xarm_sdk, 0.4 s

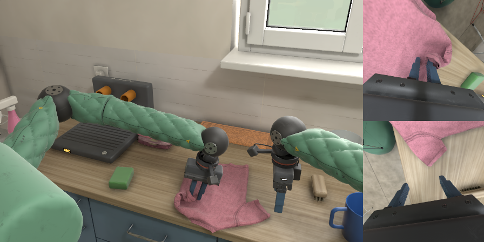R 657 -309 107, 0 0 -100, 98 17 0, 79. L 665 -54 26, -9 24 -97, -33 91 26, 18. Camera -114 -372 744, 80 37 -47, 41 -91 -2
right.set_servo_cartesian([656.7, -308.9, 107.1, 179.9, -0.1, 100.1])
right.set_gripper_position(607)
left.set_servo_cartesian([665.0, -53.8, 25.9, 165.1, 0.1, -160.0])
left.set_gripper_position(137)

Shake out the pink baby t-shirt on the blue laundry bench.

right.set_servo_cartesian([656.7, -309.2, 107.0, 179.9, -0.1, 100.1])
left.set_servo_cartesian([665.4, -71.6, 26.2, 165.1, 0.1, -160.0])
